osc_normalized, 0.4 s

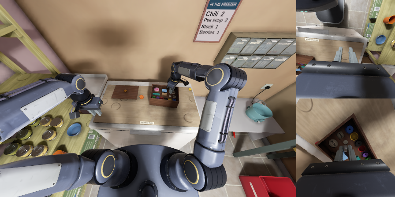R 576 -165 138, 0 0 -100, -80 60 0, 16. L 293 289 262, 0 0 -100, 1 100 0, 20. Base. Head 2 53. Camera 47 3 737, 60 2 -80, 4 -100 0

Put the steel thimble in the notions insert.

[-0.001, -0.004, -0.064, 0.000, -0.005, -0.002, 0.76, 0.000, 0.000, 0.000, 0.000, 0.000, 0.000, 0.64, 0.000, 0.000, 0.000, 0.000, 0.000]
